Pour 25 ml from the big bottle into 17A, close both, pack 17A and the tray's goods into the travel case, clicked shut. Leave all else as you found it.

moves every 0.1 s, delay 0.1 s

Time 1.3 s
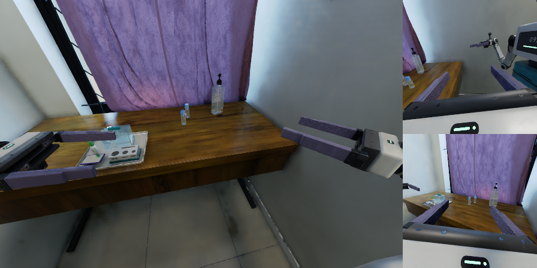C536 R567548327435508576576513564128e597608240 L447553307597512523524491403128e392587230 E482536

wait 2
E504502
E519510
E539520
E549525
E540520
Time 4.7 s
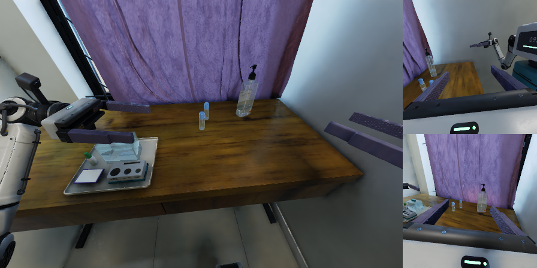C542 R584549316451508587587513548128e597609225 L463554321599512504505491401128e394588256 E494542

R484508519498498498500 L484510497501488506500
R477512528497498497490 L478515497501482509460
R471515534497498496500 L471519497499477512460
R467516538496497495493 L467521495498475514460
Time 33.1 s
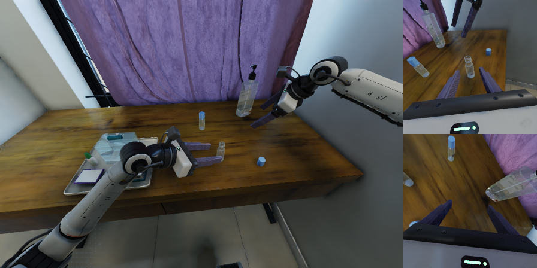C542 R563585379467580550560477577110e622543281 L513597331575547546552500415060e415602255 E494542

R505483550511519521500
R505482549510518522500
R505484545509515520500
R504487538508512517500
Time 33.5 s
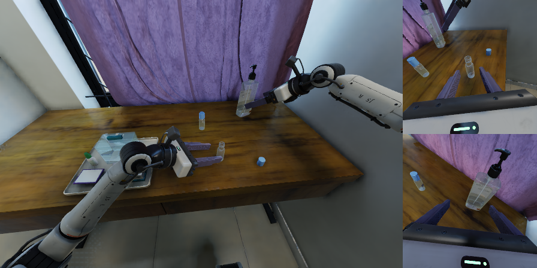C541 R565579399461562568581489557121e621548284 L514599333575547546552500415060e415603256 E494542

R503491527506509513500
R502495516504506508500
R500497507
Re500497501
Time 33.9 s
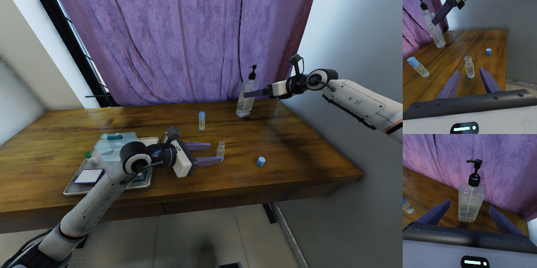C541 R566576410460550576588500547121e617551287 L514598333575547546552500415060e415603256 E494542

hold
hold
hold
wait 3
R499502502
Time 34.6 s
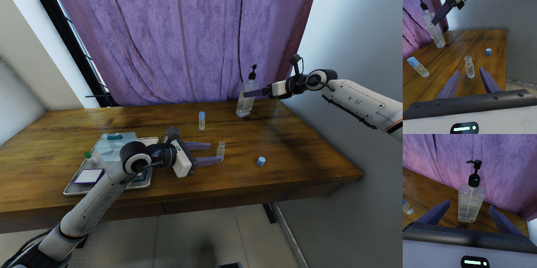C542 R566574408460550577589500546121e617549286 L513597331575547546552500414060e415602255 E494542

R498504505
R495508509500499501500
R493511513
R491514517500499500500
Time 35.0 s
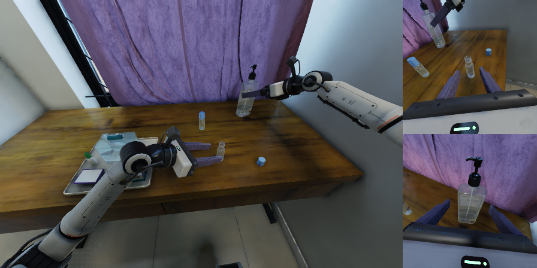C542 R565577411459550576588500547121e615550287 L513597331575547546552500415060e415602255 E494542

R490515518
R491515518500499500500
R492514517
R493511514
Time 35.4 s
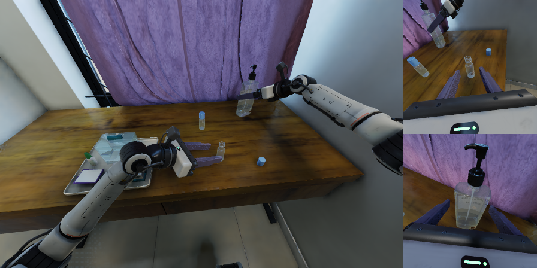C542 R560584420458550575587501549121e604553295 L513597331575547546552500415060e415602255 E494542

R495507510
R497504506
R498503504
R499501502
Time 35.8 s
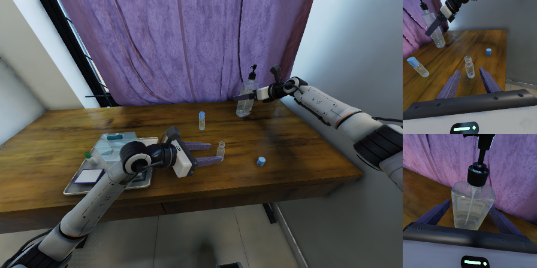C542 R558587423458550576587500549121e599554298 L513597331575547546552500414060e415602255 E494542

hold
R500499500500499500460
R500500500500499500460
R500500500500500500460
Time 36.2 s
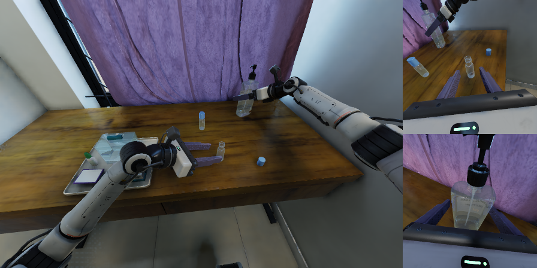C542 R558586423457550575587500549120e599554298 L513597331575547546552500414060e415602255 E494542

R500500500500500500463
hold
hold
hold
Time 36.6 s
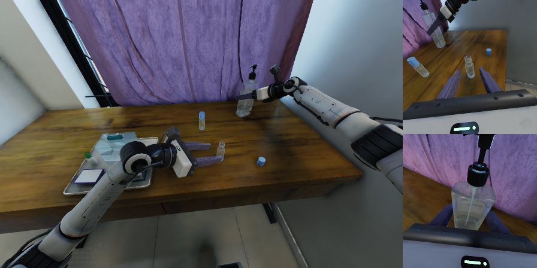C542 R558586423457550575587500549081e599554298 L513597331575547546552500414060e415602255 E494542

hold
hold
R500500500500500500494
hold
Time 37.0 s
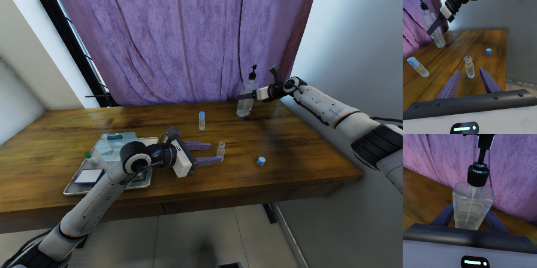C542 R558587423457550575587500549079e599554298 L513597331575547546552500414060e415602255 E494542

hold
R500499500 L500499500
R500494500e501493500 L500494500e500494499
R500487500e501486500 L500488500e500488499
R500480500e501482500 L500482500e500483499
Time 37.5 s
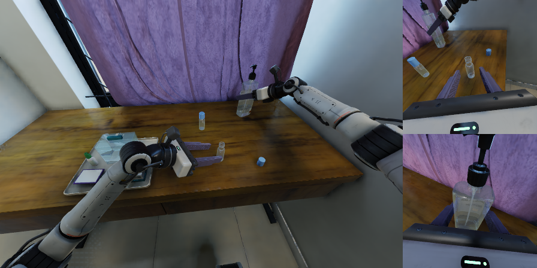C541 R558588425457550575587500550079e599555300 L514598333575547546552500415060e416603256 E494542

R500477500e501479500 L500478500e500480501
R500474500e501478500 L500475500e500478502
R500475499e501478499 L500476499e500479501
R500478500e501479499 L500479500e499480500
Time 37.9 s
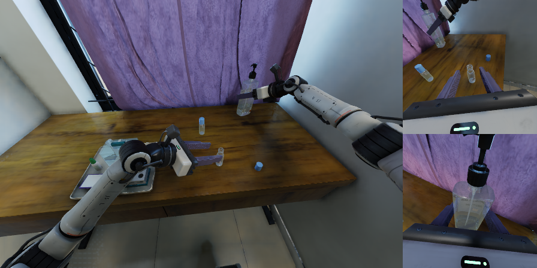C542 R558582422457550575587501550079e599550297 L513593330575547546552500415060e415598255 E494542

R500479500e501480500 L500480500e499480500
R500480500e501481499 L500480500e500480499
R500479500e501480499 L500480500e500480499
R500481500e501480500 L500482500e499481498
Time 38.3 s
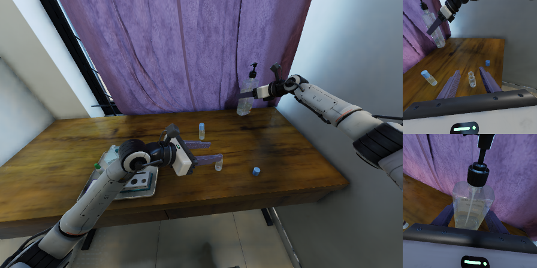C542 R558582424458550576587500548079e598550298 L512592333576547545551500414060e413598258 E494542

R500481500e501481500 L500482500e499481499
R500480500e501481499 L500481500e500481499
R500479500e501480499 L500479500e500480499
R500479500e501480499 L500479500e499480499
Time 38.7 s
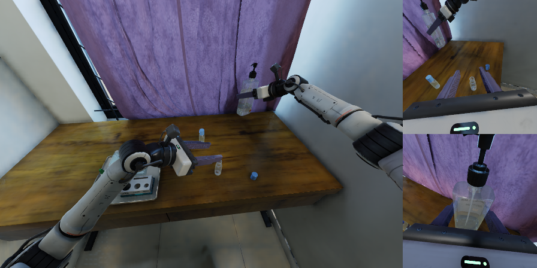C542 R558582421458550576588500548079e597551295 L512593329576547545551500414060e413599255 E494542

R500480499e501481499 L500480499e499480499
R500480500e501480499 L500480499e499480499
R500481500e500480500 L500482500e499481498
R500486500e500483499 L500487500e499483496
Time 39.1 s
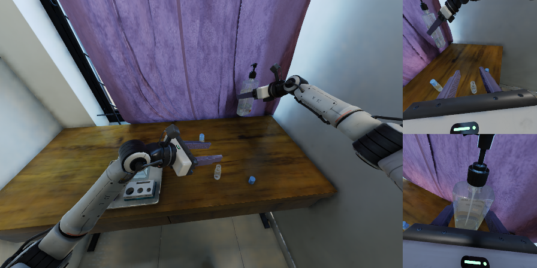C542 R555584422458550576587500549079e595552296 L510594330576547545551500414060e411600256 E494542

R499493500 L500493500e499490497
hold
R500499500
hold
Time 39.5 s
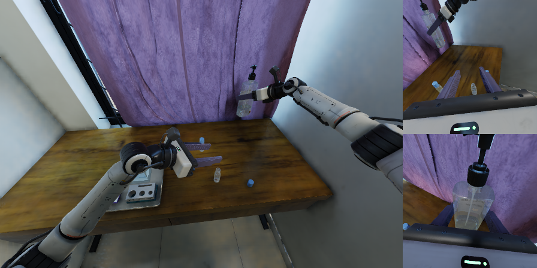C542 R557586422458550576588500548079e596553297 L511596331576547545550500414060e411601257 E494542

hold
hold
R496500495501499500500 L497499499502501502500
R491502489501498500500 L494498499503503505504
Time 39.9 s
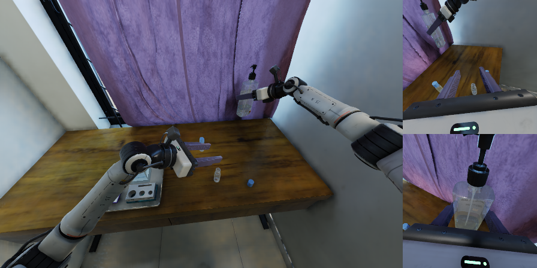C542 R558585422458550576588500548079e596553297 L511596331576547545550500414060e412601257 E494542

R485505479500495500500 L490495497505507510500
R477506470499492500500 L486493496508510515505
R471508462500490500500 L482492495510513519500
R467509458500489500500 L479491495510516520500
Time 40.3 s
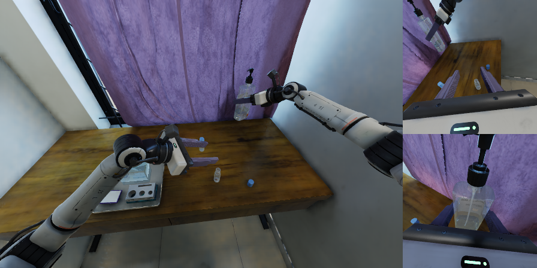C542 R551588414453550573584500554079e603554292 L507594330573554542541515410065e407595261 E494542

R466511456500489500500 L478490495509517521500
R466510455500489500500 L478490495509518521504
R466510455500488500500 L477490494509519520500
R466510456499488500500 L477490494508520519500
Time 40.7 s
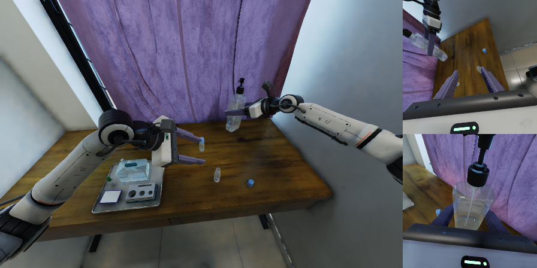C541 R537586392441550564573499568079e614551284 L500584325562570535510537408069e405576267 E494542

R466510456499489500500 L477490494507521519500
R466510456500489500500 L478490495506521518503
R467511455500489500500 L478490494505522518500
R467510455500488500500 L477489494505523518500
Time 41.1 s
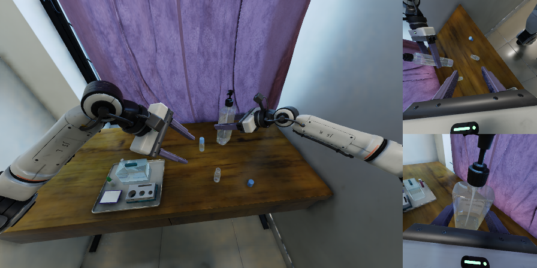C541 R523591373431550553561500579079e618553280 L490580322550583526469545416072e401564273 E494542

R467511456500488500500 L477489494504523517500
R467512457500489500500 L477489495503524516503e497471508
R468515457500490500500 L477489495502524515500e494464506
R469518457500490500500 L477489494502524515500e491458503
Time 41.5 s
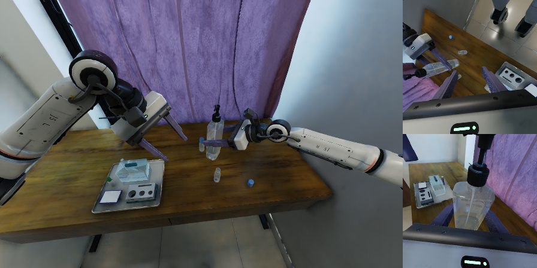C542 R506602356424550542548499588079e614562279 L477581323534593516430536438075e397557282 E494542

R470523458499489500500 L477489494501525515500e492456501
R471524460499490500500e495507503 L477488495499526514503e496456500
R472525462500490500500e490513503 L478488495498526513500e499458499
R474524465500491500500e488518501 L480489495498525513500e502461498
